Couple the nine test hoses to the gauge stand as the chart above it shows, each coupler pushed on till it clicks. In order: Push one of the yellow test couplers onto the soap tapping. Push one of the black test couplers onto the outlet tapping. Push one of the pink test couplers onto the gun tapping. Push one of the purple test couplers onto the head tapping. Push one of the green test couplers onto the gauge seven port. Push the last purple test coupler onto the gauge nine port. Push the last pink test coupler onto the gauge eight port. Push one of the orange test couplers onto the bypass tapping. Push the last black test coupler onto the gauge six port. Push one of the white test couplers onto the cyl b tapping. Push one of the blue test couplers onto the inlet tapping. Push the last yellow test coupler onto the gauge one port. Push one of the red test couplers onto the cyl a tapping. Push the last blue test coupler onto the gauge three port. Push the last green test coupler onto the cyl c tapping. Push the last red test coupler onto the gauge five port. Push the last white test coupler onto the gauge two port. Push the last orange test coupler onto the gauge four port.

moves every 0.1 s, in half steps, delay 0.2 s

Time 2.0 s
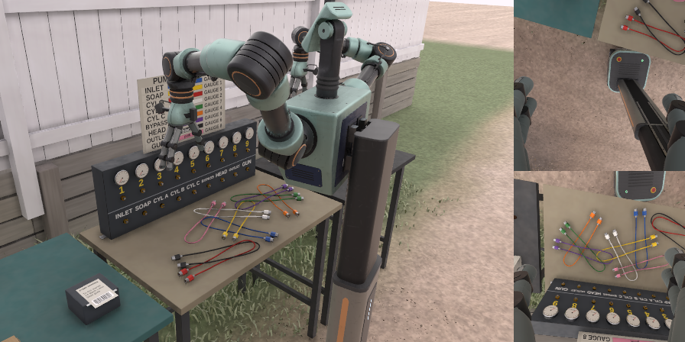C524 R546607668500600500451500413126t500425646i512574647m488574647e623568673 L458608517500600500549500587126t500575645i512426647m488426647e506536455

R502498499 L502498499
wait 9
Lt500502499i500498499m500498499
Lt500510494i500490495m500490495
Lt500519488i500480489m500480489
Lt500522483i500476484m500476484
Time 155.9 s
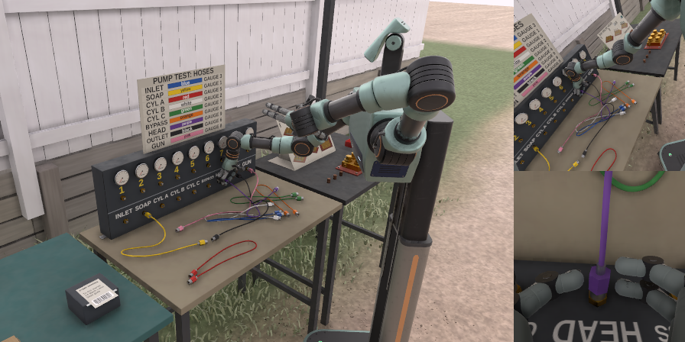C524 R473728721482598513444500417029t500476630i512523630m488522631e559662691 L537603577499534594591540487126t500602626i512397629m488397629e600549485

hold
R515488490
R529474479500502500500
R551458475502516499500
R565444476503534498500
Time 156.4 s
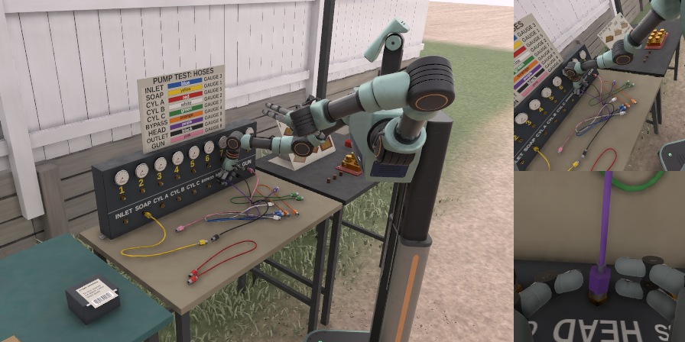C524 R473727721482597513444500417029t500476629i512522630m488522631e561663691 L536603577499534594591539487126t500602626i512397629m488397629e600549485

R576456486503552495500
R580476498505566493500
R578494505504574492500
R573500506504576492500
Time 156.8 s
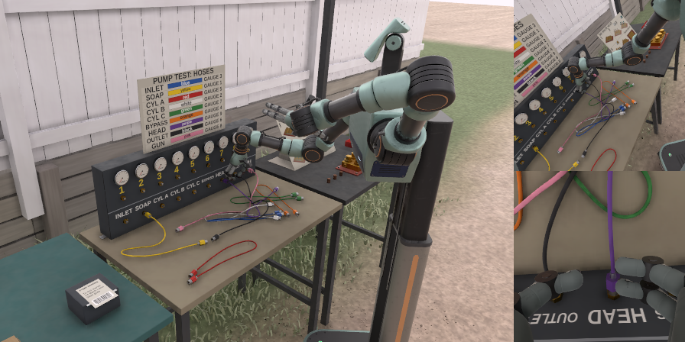C524 R486718716486597518427503432029t500476629i512522630m488522631e572670693 L537603577499534594591540487126t500602626i512397629m488397629e600549485

R571506505503576490500
R569512504503572490500
R572518504503568490500
R572522504501562492500
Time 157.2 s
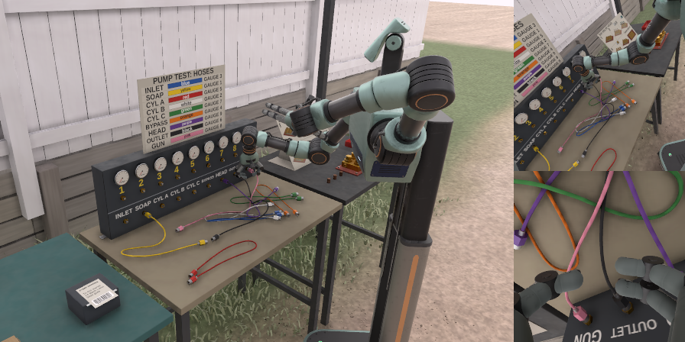C524 R502718717504597524402509480029t500476629i512522630m488522631e578673694 L536603577499534594591539487126t500602626i512397629m488397629e599549485

R565524505499550493500
R551520503499532496500
R530510502499516498500
hold
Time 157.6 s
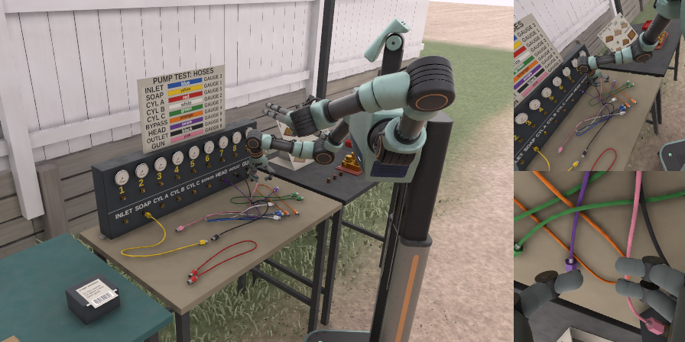C524 R517723718520596520404515524029t500476629i512522630m488522631e584673698 L537603577499534594591540487126t500602626i512397629m488397629e600549485

hold
hold
hold
hold
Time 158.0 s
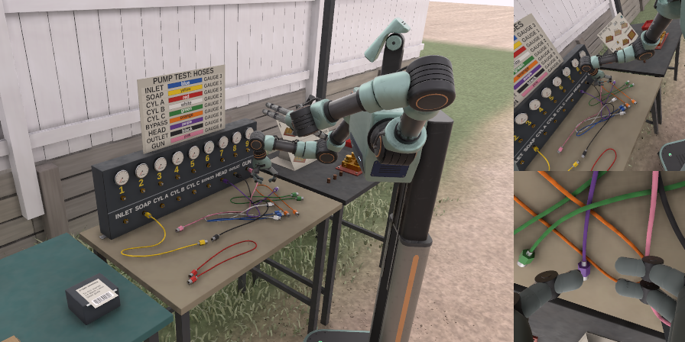C524 R520724718522596518406515531029t500476629i512522630m488522631e587673699 L537603577499534594591540487126t500602626i512397629m488397629e599549485

B495504501
B488510503
B485512504
B489509503
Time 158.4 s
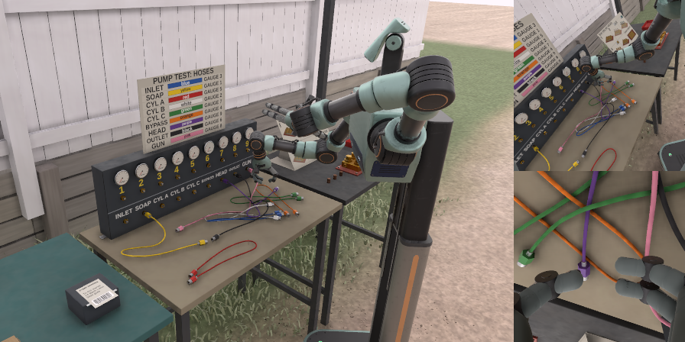C524 R520724718522596517406516530029t500476629i512522630m488522631e587673699 L537603577499534594591539487126t500602626i512397629m488397629e600549485

hold
hold
hold
hold
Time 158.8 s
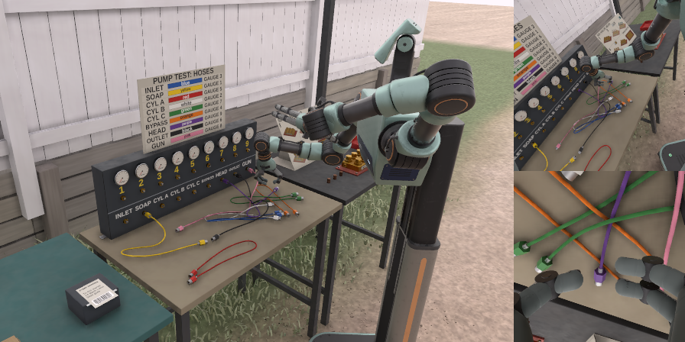C524 R526723712521596518406515530029t500476629i512522630m488522631e591673695 L544603570497533594591540488126t500602626i512397629m488397629e606549481

hold
hold
hold
hold
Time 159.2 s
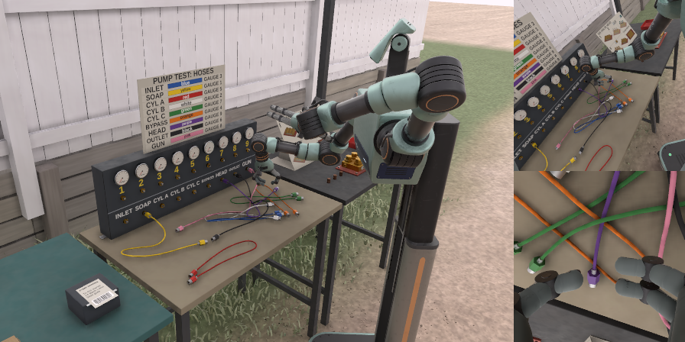C524 R523725714522596518406516530029t500476629i512522630m488522631e591673695 L540604573498534594591539488126t500602626i512397629m488397629e605549481

hold
R517502505499510498500
R538502506499524498500 L501498502
R555500505499540496500
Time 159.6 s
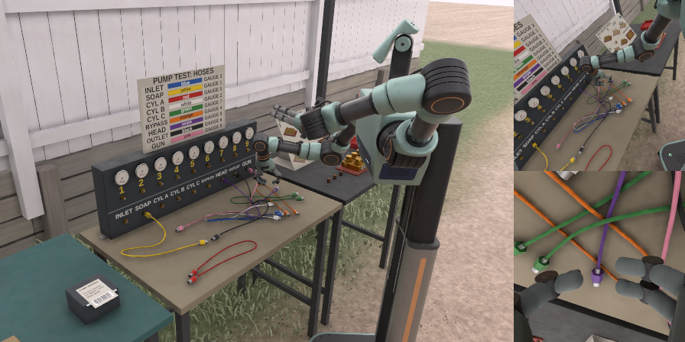C524 R524724713521596518406515530029t500476629i512522630m488522631e591673695 L542603571498534594591540488126t500602626i512397629m488397629e605549481

R561500506497554492500
R561502506495562494500
R560502508495568494500
R560502508493566495500
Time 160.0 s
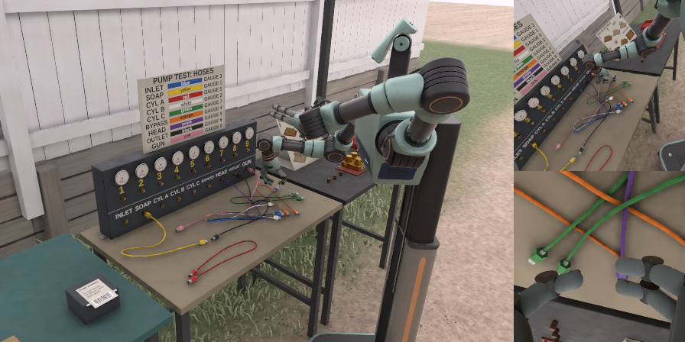C524 R534725714528595510418519554029t500476629i512522630m488522631e597671701 L542603572498534594591540488126t500602626i512397629m488397629e606549481

R557502508493558495500
R549502504495542497500
R540500502496528498500
R524498501497514500500
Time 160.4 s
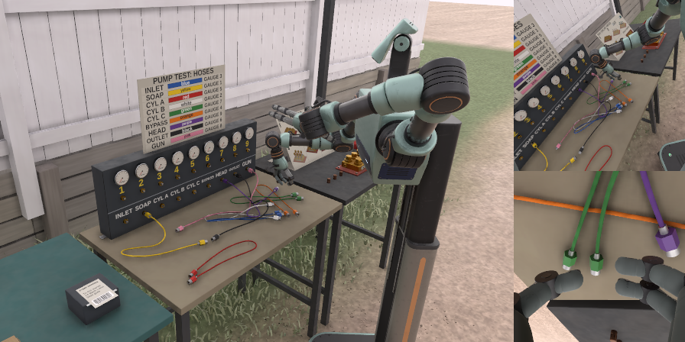C524 R547726715533594492451524584029t500476629i512522630m488522631e607663712 L541603572498534594591539488126t500602626i512397629m488397629e605549481

hold
R502498499
hold
R502500499
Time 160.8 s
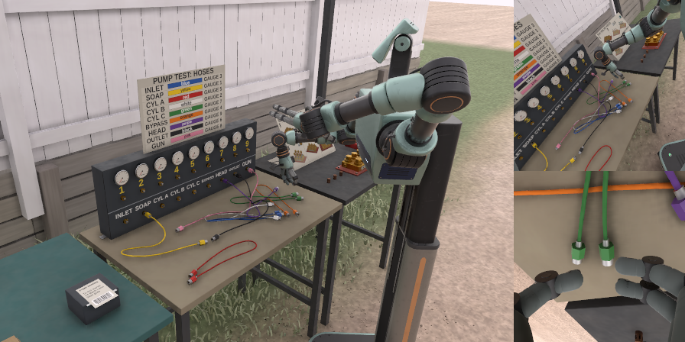C524 R552726716532594486463526589029t500476629i512522630m488522631e611658717 L542603572498534594591540488126t500602626i512397629m488397629e605549481

R507506499500498500500
R513516500500496500500
R516528500500494500500
R516536500500494500500
